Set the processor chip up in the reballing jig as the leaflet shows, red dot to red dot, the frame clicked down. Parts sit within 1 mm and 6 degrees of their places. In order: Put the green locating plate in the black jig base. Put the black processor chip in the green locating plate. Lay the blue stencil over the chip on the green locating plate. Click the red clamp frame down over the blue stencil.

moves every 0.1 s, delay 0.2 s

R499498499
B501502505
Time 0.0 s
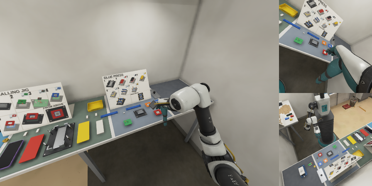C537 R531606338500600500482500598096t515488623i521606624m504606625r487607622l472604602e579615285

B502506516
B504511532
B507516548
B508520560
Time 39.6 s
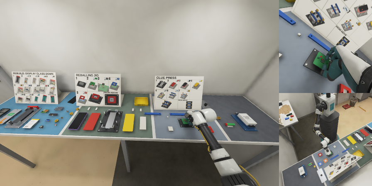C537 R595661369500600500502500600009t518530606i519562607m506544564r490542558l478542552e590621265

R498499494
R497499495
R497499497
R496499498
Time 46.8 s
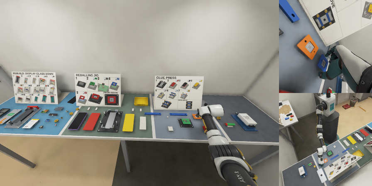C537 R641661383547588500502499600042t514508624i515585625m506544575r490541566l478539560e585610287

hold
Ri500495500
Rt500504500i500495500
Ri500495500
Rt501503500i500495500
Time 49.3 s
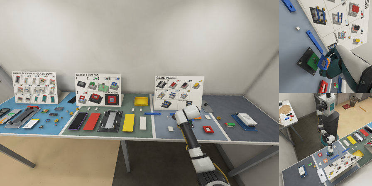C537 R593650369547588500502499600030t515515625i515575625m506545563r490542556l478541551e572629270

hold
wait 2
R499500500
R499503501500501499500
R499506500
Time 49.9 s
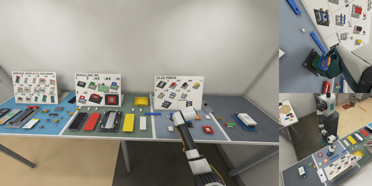C537 R591653369547588500502499600030t515515625i515575625m506545563r490543556l478542551e568630269

R499506500
R499507499
R499508499
hold
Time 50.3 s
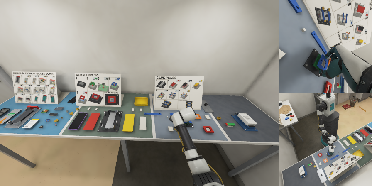C537 R591655369547588499503499600030t515515625i515575625m506545563r490543556l478542551e567631269

R499501499
hold
hold
hold
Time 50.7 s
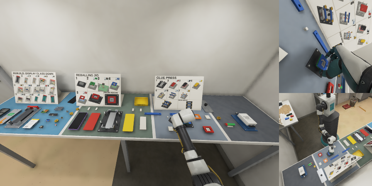C537 R591658369547588499503499600030t514516625i515575625m506545563r490543556l478542551e567631268

hold
R500499499
hold
hold
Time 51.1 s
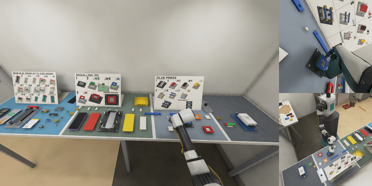C537 R591658369547588499503499600030t514516625i515576625m506545563r490543556l478542551e567631268

R499499499t502511498
hold
hold
Rt500506500i500495500
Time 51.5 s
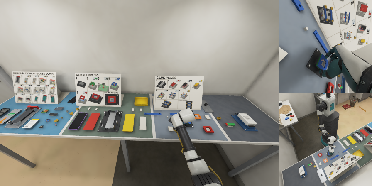C537 R591658369547588499503499600030t515516624i515576625m506545563r490543556l478542551e567631268

Rt500500501i500499500
Rt500498500i500502500
Rt500496500i500504500
Rt500492500i500509500m500499503r500499502l500499501
Rt500494500m500499507r500496504l500500503
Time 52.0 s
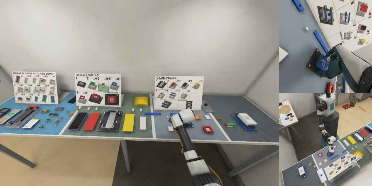C537 R591658369547588499503499600032t514514625i515577626m506545563r490543556l478542551e567631268

Rm500499508r500499505l500499504
Rt501500500i500501500m500500506r500499503l501497504
R499493499m500500505r500501504l501498505
R499485499
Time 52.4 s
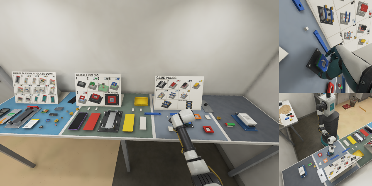C537 R591658369547588499503499600042t514508625i515586626m506543570r490541560l478541555e567631268

R505478497r500501503
R515477492500500501500r500500502l500500502
R528480486
R538485481500500502500r500499501
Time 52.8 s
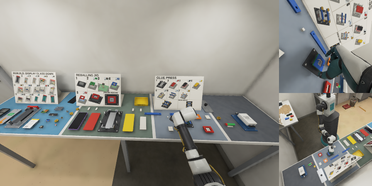C537 R592652369547588499503499600042t515508625i515586626m506543574r490542564l478539559e568631269

R544490478501500502500r500499501
R546494477501500502500l501500500
R544497478500499502500
R541499480500499502500
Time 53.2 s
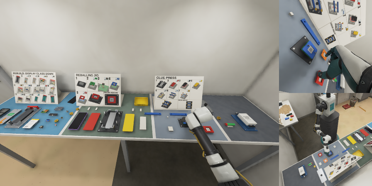C537 R608648362545589500503499600042t515508625i515586626m506543574r490541566l478539560e587624262

R533501483
R522504488500500501500
R513503493
hold
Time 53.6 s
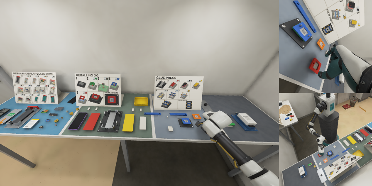C537 R623649355543590500502499600042t515508625i515586626m506543574r490540566l479539560e609608251

hold
R499499500
hold
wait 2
R498507500
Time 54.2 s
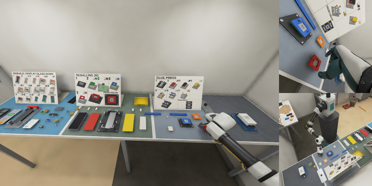C537 R625650353543590500502499600042t515508625i515586626m506543574r490540566l479539560e613603249

R498515500
R498520500
R499519500
R499515500
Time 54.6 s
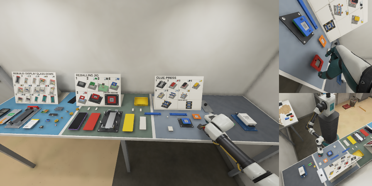C537 R625653354543590500502499600042t515508625i515586626m506543574r490540566l479539560e610607249

R499511500
R499505499500500500500
hold
hold
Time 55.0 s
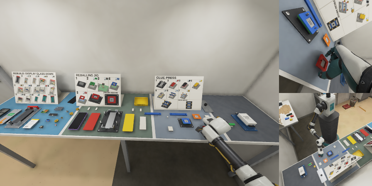C537 R625660354543590500502499600042t515508625i515586626m506543574r490540566l479539560e605612249

hold
Rt500503500i500496500
hold
Rt500503500i500496500
Rt500503500i500496500
Rt500503500i500495500
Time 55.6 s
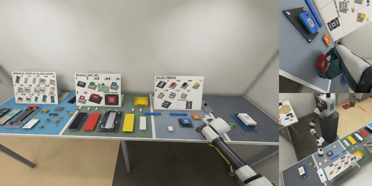C537 R625660353543590500502499600038t515510625i515583626m506543574r490540566l479539560e605613249

Rt500503500i500495500
Rt500503500i500495500
Rt500504500i500494500
Rt500501500i500498500
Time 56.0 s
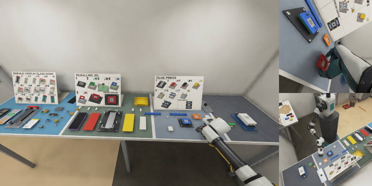C537 R625660353543590500502499600033t515513625i515578626m506543574r490540566l479539560e605613249

Rt500508499i501491498m500500499r500500499l500500499
Rt501516497i502484496m500500497r500500497l500500497
Rt501521496i502480495l501500497
R499494500m500500497r500500497
R497486501t501522496i502480495m500500497r500500497l501501497
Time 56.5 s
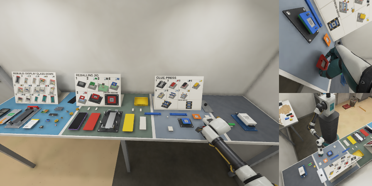C537 R625660353543590500502499600030t515514625i515574625m506543573r490540565l479539559e605613249

R491477504m500500497
R480472508i503480496m500500497r500500497l500500498
R468474513m500500497r500501497l500500498
R459479518
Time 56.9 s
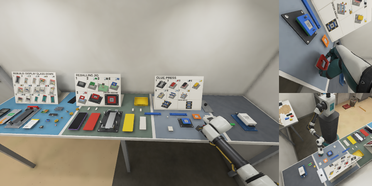C537 R624656354543590500502499600029t515515624i514574625m506544569r490540561l479540555e607611250

R455486520m500500497r500501498l500501498
R453492521
R455498520
R459503518m500501499r499501499l500501499
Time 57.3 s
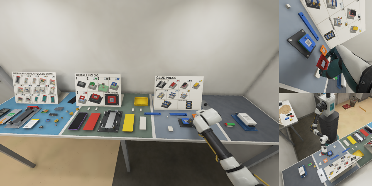C537 R612649359543590500502499600029t515515624i515574625m506544566r490541558l479540553e595620258

R466507514
R478509509
R488508504m500501499r500501499
hold
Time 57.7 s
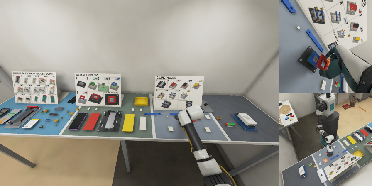C537 R594649367543590500502499600030t515515624i515574625m506544563r490542557l478541552e575629268

hold
hold
hold
R499501500501501499500
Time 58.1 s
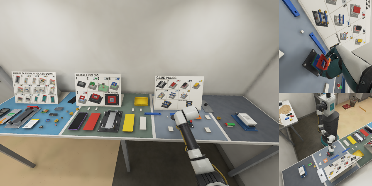C537 R591652369543590500502499600030t515515624i515574625m506545562r490543556l478541551e571630269

R499504501
R499507501500501499500
R499507500
R499507500
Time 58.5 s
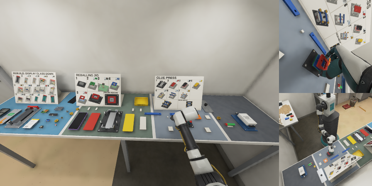C537 R591653369543590500503498600030t515515624i515574625m506545562r490543556l478541551e570630269

R499507499
R499504499
hold
hold
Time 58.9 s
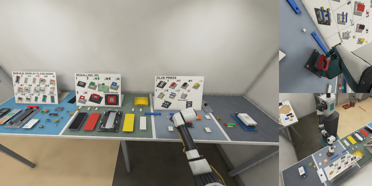C537 R591656370544590500504498600030t515515624i515574625m506545562r490543556l478541551e569631269

hold
Rt504521496
hold
R500500499
R500498499
R500496499
hold
R499497499
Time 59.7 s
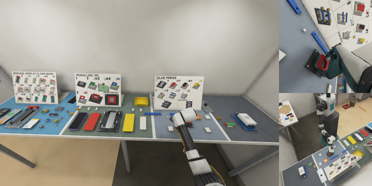C537 R591656370544590500504498600030t515515624i515574625m506545562r490543556l478541551e569631269

hold
hold
hold
hold
R499496499
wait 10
Rt501521496i502479495
hold
hold
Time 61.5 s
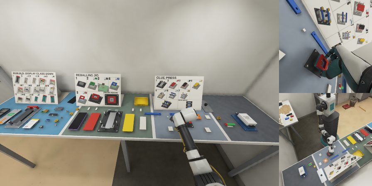C537 R591656369544590500503499600030t516515624i515574626m506545562r490543556l478541551e569630268

R498497499t500514498i501486497
R498498499t500503500i500497500
Rt500498500i500502500
R499496499t500497500i500504500
R499487499t500494500i500508500m500500501r500500501l500500501
R499476498t500490500i500512500m500499505r500499502
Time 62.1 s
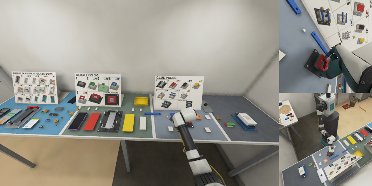C537 R591656370544590500503498600032t515514624i515576626m506545562r490543556l478541551e568631268

R495464496t500494500i500508500m500498507r500498506l501498505
R489458494t500498500m500498507r500499504l500499503
R481458490m500500506l501498504
R474463486m500500505r500500502l501499503
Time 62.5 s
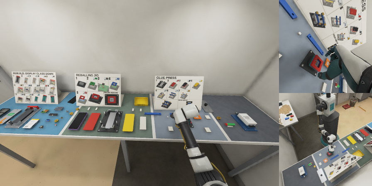C537 R590646369544590500503498600046t515505624i515587626m506544568r490541560l478540554e570629270

R475473487
R480481490r500500502l500500502
R489491494r500500502
R496495497r500500502l500500502
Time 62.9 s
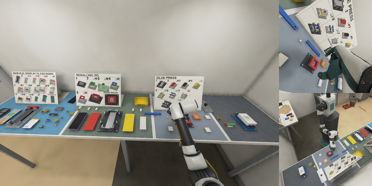C537 R582634365544590500503498600045t515506624i515587626m506543574r490541563l479539558e564630273

hold
Rr500499501
Rr500499501
hold
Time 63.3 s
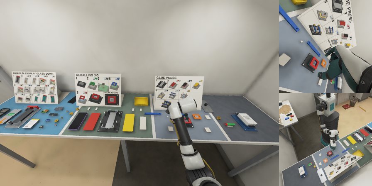C537 R580632364544590500504499600045t515506624i515587626m506543574r490541565l479539560e562630274

hold
hold
hold
hold
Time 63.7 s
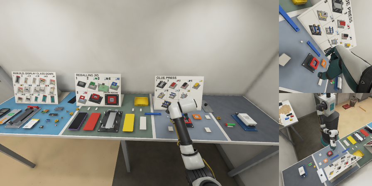C537 R580632364544590500504499600045t515506624i515587626m506543574r490540566l479539560e562630274

hold
hold
hold
hold
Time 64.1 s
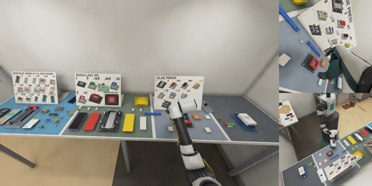C537 R580632364544590500504499600045t515506624i515587626m506543574r490540566l479539560e562630274

done
